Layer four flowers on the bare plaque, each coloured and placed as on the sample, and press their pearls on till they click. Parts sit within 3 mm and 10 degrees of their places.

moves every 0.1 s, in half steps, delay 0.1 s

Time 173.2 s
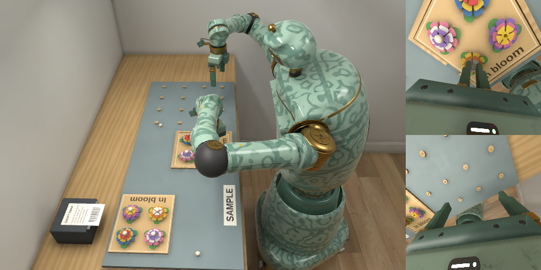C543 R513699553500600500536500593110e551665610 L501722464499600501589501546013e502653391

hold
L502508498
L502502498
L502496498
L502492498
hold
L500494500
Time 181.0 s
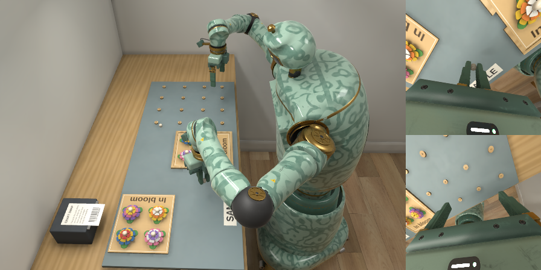C543 R513699553500600500536500593110e551665610 L496715428500600500590500543013e524656358

L513498609502498500500e437468589
L513498609502498502500e441480595
L511500610502498502500
L510500608
L512498607502498500500
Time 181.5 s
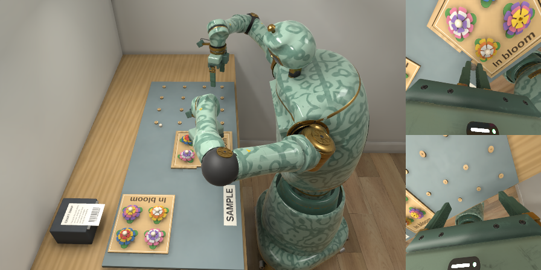C543 R512699553500600500536500593110e551665610 L499715457500600500589501545013e507649382

L512500605
L510504598502498502500
L508512580
L509516560
L505514538
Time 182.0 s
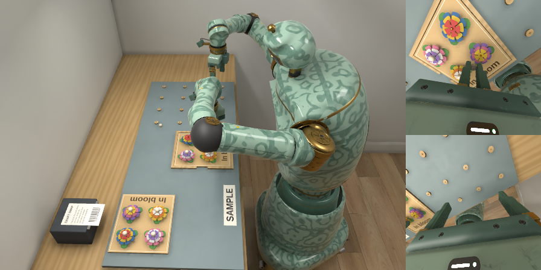C543 R513699553500600500536500593110e551665610 L501716480499600500589501546013e500647408

L502508524502498500500
hold
hold
L502500500
hold
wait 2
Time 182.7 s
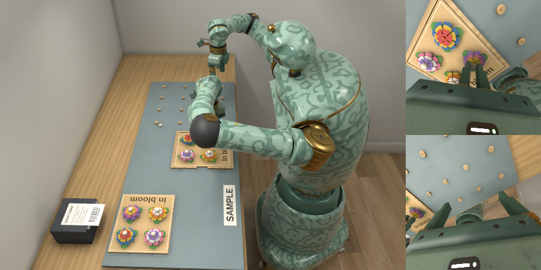C543 R513699553500600500536500593110e551665610 L502718486500600501588500547013e499649413

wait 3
L502502500
L504506500
L504508500
L502508500
L502508500
L502508500
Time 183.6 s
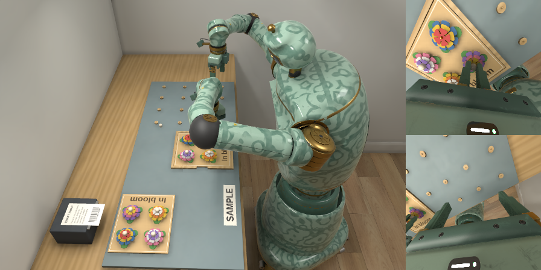C543 R513699553500600500536500593110e551665610 L502720486500600501588500547013e499650413

L502510500
L502510498
L502510498
L502514498
hold
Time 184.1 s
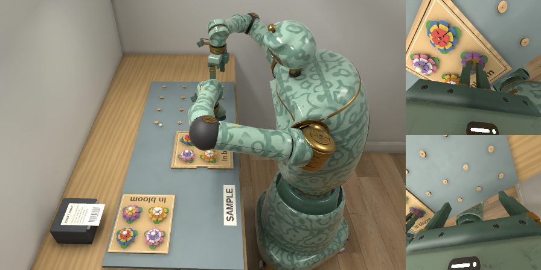C543 R513699553500600500536500593110e551665610 L502722486499600501588500547013e499651414

L502512498
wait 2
L502508498
L502502498
L502496498
L502492498
hold
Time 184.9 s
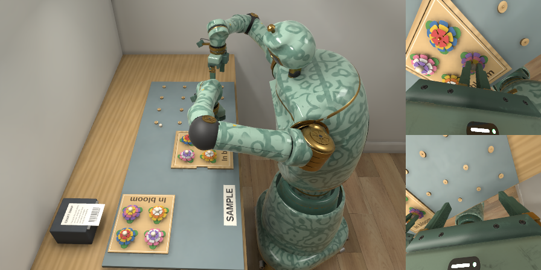C543 R512699553500600500536500593110e551665610 L502722486500600501588500547013e499651414

hold
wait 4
L500500498
L500502498
L500502498500502502510
hold
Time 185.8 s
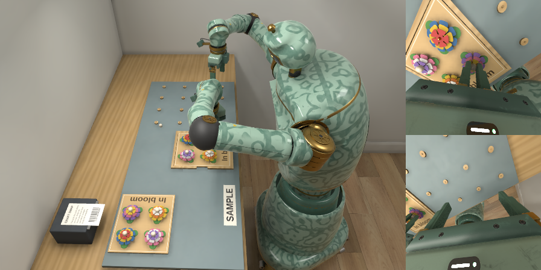C543 R513699553500600500536500593110e551665610 L503722486500600501589500546014e499651413

L502500500498500500500
hold
R498500498500500500460 L502498500
R479508486500500500460 L500492498
R457516469500500500460 L500484500
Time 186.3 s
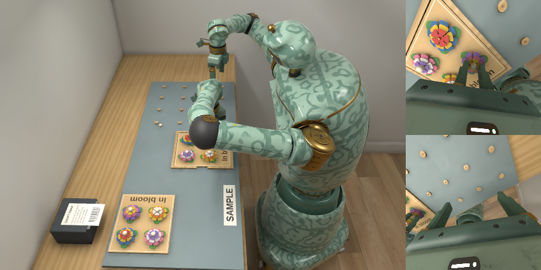C543 R512700552500600500536500593089e551665610 L503722486499600500589500546023e499651414

R438522455500498502460 L500474500
R428526447500498502460 L501468492
R421528444500498502489 L504470454
R419530442 L505476413502500500540
R419528440500498502500 L506480393502500500540
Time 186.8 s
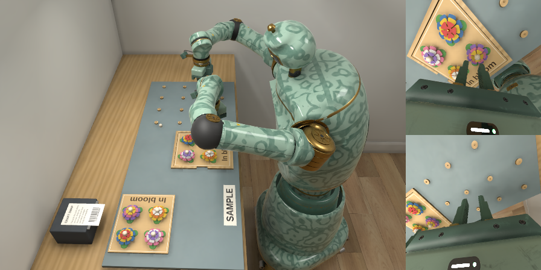C543 R496706541500600500535500594024e533667600 L503715482499600500589501546023e500646409

R419528442500496502500 L507480389500500498540
R419528444 L508480391498500498540
R419526444 L508480391498500498540
R419518444500498502500 L508480391498500498516
R417510442 L510480391
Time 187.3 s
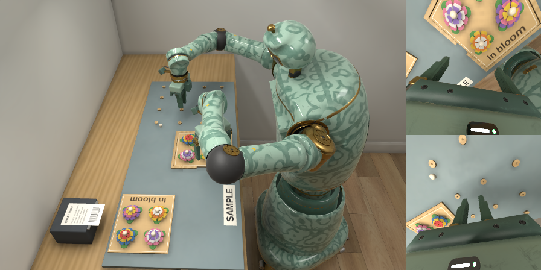C543 R474713526501600500533499594024e516669583 L504710453499600501589500546105e510645380

R421510444500496504500 L508480391
R430516451 L508480391
R445524462 L508480391
R460528473498498502500 L508482393
R475522482 L506482397
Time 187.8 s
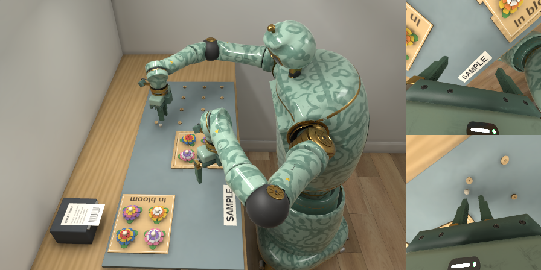C543 R454719511501600500531499595024e505670562 L506704421499600501589500546110e531650354

R485512491 L505482403
R494504496 L506486419498500498500
L505490437
L503492460
L500494476
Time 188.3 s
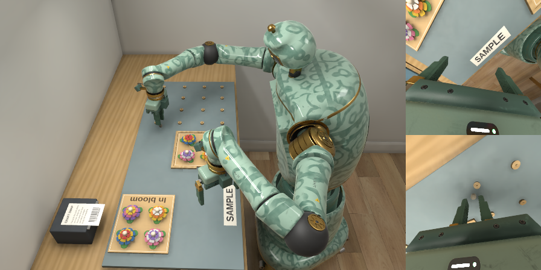C543 R451722509500600500530500595024e504672558 L507700399500600501589500546110e551659342

L501498488
hold
hold
hold
hold
R502512500502506500500
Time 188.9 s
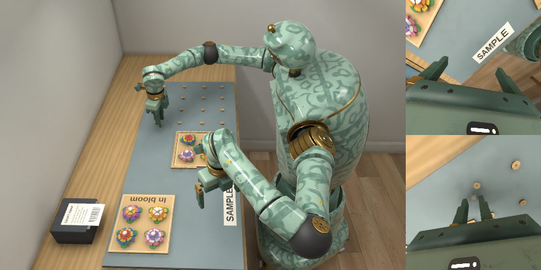C543 R451722509500600500530500595024e504672558 L507700397500600500589500546110e553660342

R504522500502512500500
R502524500500510500500
R502520500
R502514500
R500506500
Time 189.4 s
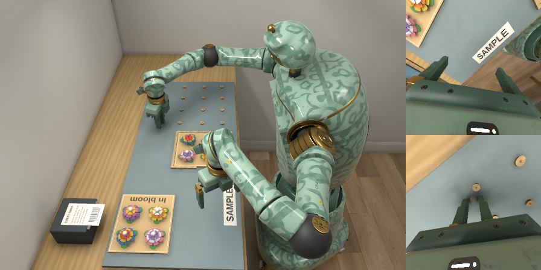C543 R451727509500600500536500593024e504675558 L507700397500600500589500546110e553660342

R500502500
hold
R502500500500500500483
hold
hold
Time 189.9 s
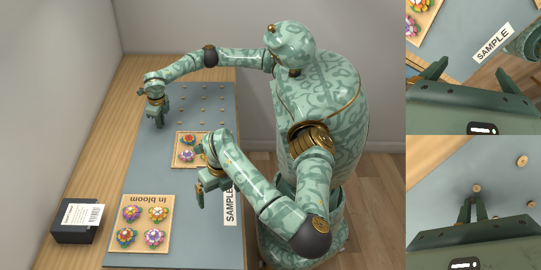C543 R451728509500600500536500593013e504676558 L507700397500600500589500546110e553660342

hold
R500496502
R500484502
R504468498
R521452484
R538444469500498500500
R551452458
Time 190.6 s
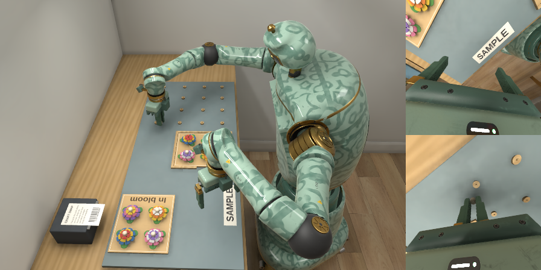C543 R452723509500600500536500593013e504672558 L507700397500600500589500546110e553660342

R562468451500496498500
R568484447498496498500
R568494445498496498500e497514490
R566504447
R559508453500496500500 L500498500
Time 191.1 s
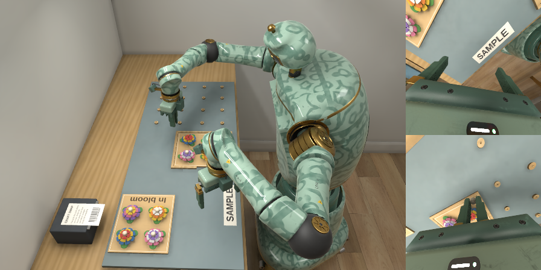C543 R469714495500600500533500594013e504670557 L507700397500600500589500546110e553660342

R549512462
R538514471498498498500
R525512480498498498500
R515508489
R508502495
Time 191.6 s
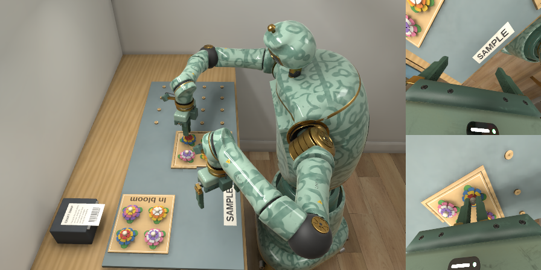C543 R480718486500600499531501595013e503674554 L507700397500600500589500546110e552660342

hold
hold
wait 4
R502502500
R504504498500498502500
R504506500
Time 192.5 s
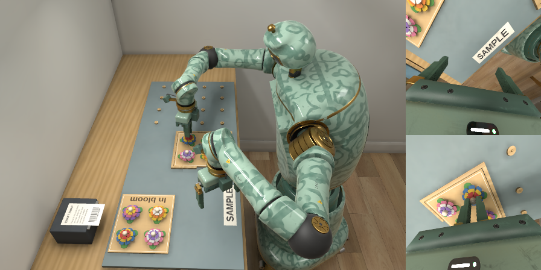C543 R481718485500600499531501595013e503674553 L507700397500600500589500546110e552660342

R502506500
R502508500
R502508500
R502510500
R502512500
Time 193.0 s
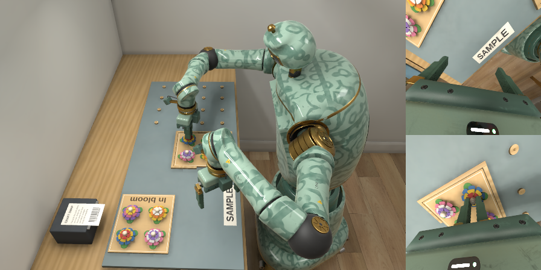C543 R481721485500600499530501595013e503676554 L507700397500600500589500546110e552660342

R502512500
R502516500
hold
hold
R502508500
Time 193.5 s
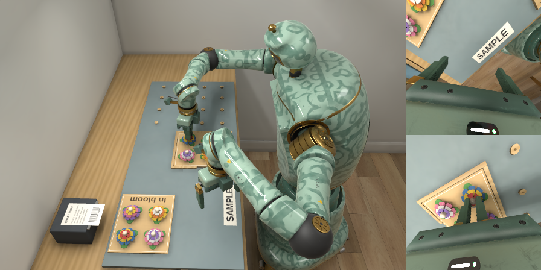C543 R481721485499600499530501595013e503676554 L507700397500600500589500546110e552660342

R502502500
R502496500
R502492500
hold
R500494500
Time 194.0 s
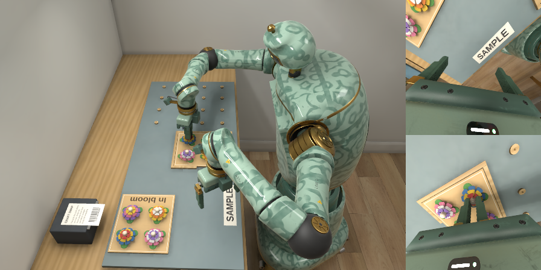C543 R482720485500600499530501595013e503676554 L507700397500600500589500546110e552660342

hold
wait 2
R502500502
R502502502
R502502500
R502502500500500500510
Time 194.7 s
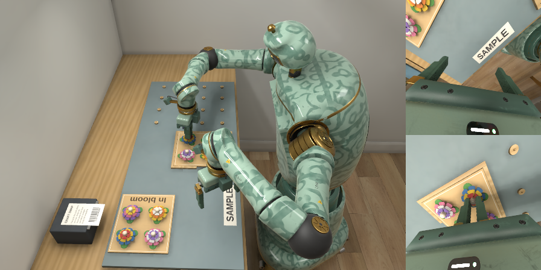C543 R481720485499600499530501595013e503676554 L507700397500600500589500546110e552660342

hold
hold
hold
R500498500
R500492500
R502484500
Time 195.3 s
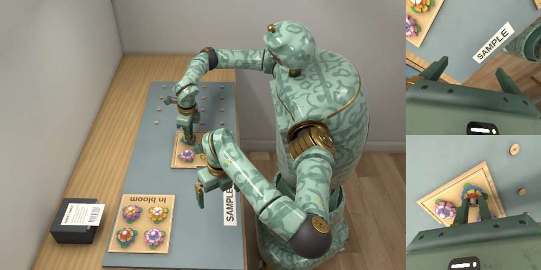C543 R481721485500600499530501595023e503676554 L507700397500600500589500546110e552660342

R502474500
R504466506
R521464538
R542464573500500500540
R551462590500502500540
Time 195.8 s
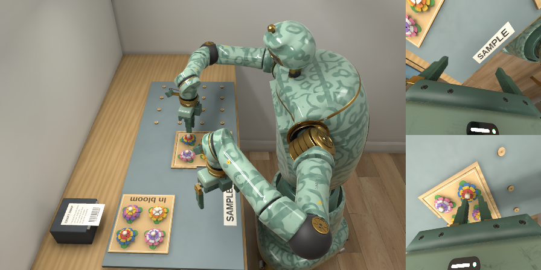C543 R483714488499600499530501595023e503672557 L506700397500600500589500546110e552660342

R551464592500502498540
R553464592500500498540
R553464592502500498533e553488586
R553464592
R553466592
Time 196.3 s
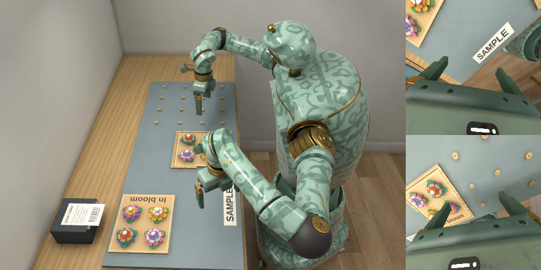C543 R497704513499600499531501595110e515668581 L507700397500600500589500546110e553660342

R551466588
R547466583
R539474567
R532480554
R521486534
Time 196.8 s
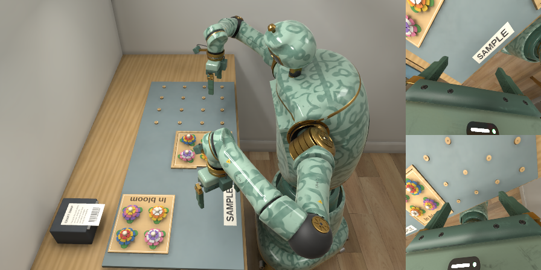C543 R510696536499600499531501595110e533664600 L507700397500600500589500546110e553660342

R512490521
hold
R502498504
hold
hold
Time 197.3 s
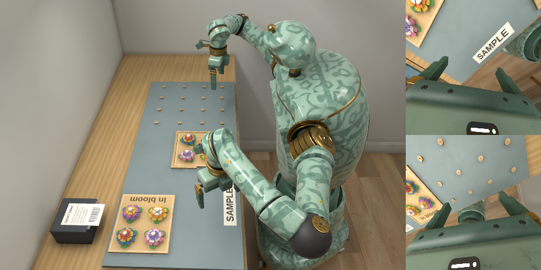C543 R512694541499600500531500595110e539663603 L507700397500600500589500546110e552660342

hold
hold
hold
hold
hold
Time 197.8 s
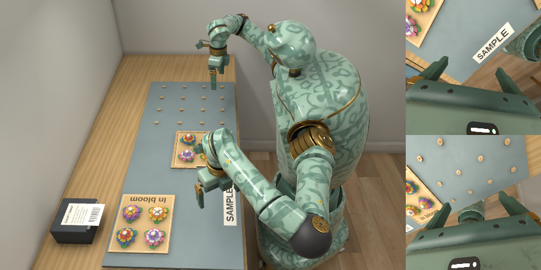C543 R512694541499600500531500595110e539663603 L507700397500600500589500546110e552660342

done
